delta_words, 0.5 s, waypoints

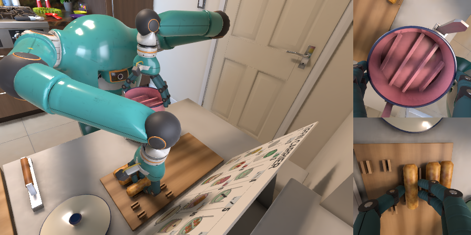R -40 450 315, -17 97 18, -65 -25 71, 22, tips 0 -21 146, 12 18 147, -12 17 147. L -72 328 574, -1 100 -3, -94 0 34, 126, tips 0 84 140, 12 -83 141, -12 -83 141. Camera 1283, 7 57 82, 99 -12 0

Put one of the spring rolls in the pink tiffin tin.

R right 0 close 19t500511496i500494497m500495498 L right 15 up 43 away 13 tipaway 0t500508494i500492495m500492495
